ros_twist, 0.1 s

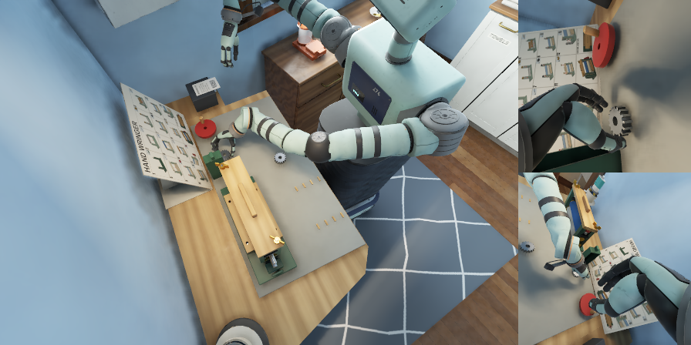R 451 -307 316, 0 0 -100, 76 65 0, 23, tips 13 22 104, 17 58 105, 3 57 105. L 593 -163 40, 35 34 -87, -70 71 0, 55, tips 12 -5 105, 17 -73 105, 4 -73 105. Base. Camera 642 394 875, -14 -43 -89, -91 42 -6

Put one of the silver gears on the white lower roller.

right_twist: {linear: {x: 0.000, y: 0.000, z: 0.000}, angular: {x: 0.00, y: 0.00, z: 0.00}}
right_gripper: {position: 0.023}
right_thumb: {thumb_x: 0.000, thumb_y: 0.000, thumb_z: 0.000}
right_index: {index_x: 0.000, index_y: 0.000, index_z: 0.000}
right_middle: {middle_x: 0.000, middle_y: 0.000, middle_z: 0.000}
left_twist: {linear: {x: 0.003, y: -0.008, z: -0.055}, angular: {x: 0.00, y: 0.00, z: 0.00}}
left_gripper: {position: 0.055}
left_thumb: {thumb_x: 0.000, thumb_y: 0.000, thumb_z: 0.000}
left_index: {index_x: 0.000, index_y: 0.000, index_z: 0.000}
left_middle: {middle_x: 0.000, middle_y: 0.000, middle_z: 0.000}
cmd_vel: {linear: {x: 0.000, y: 0.000}, angular: {z: 0.00}}
